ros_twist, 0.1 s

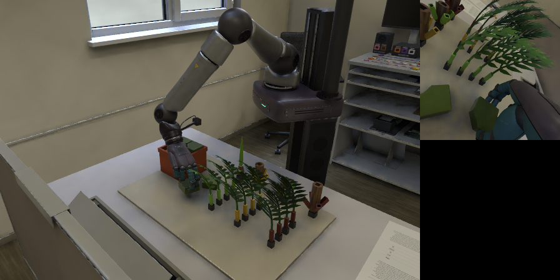R 466 246 66, 0 0 -100, -32 95 0, 51, tips 15 12 125, 24 78 126, 6 77 125, -10 42 57, -22 41 52. Base. Camera 575 1139 673, -18 -88 -45, -98 21 -1

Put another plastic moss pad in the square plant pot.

twist: {linear: {x: -0.003, y: -0.062, z: 0.193}, angular: {x: 0.03, y: 0.00, z: 0.27}}
gripper: {position: 0.036}
thumb: {thumb_x: 0.000, thumb_y: 0.000, thumb_z: 0.000}
index: {index_x: 0.000, index_y: 0.000, index_z: 0.000}
middle: {middle_x: 0.000, middle_y: 0.000, middle_z: 0.000}
ring: {ring_x: 0.001, ring_y: 0.010, ring_z: -0.009}
little: {little_x: 0.000, little_y: 0.000, little_z: 0.000}
cmd_vel: {linear: {x: 0.000, y: 0.000}, angular: {z: 0.00}}
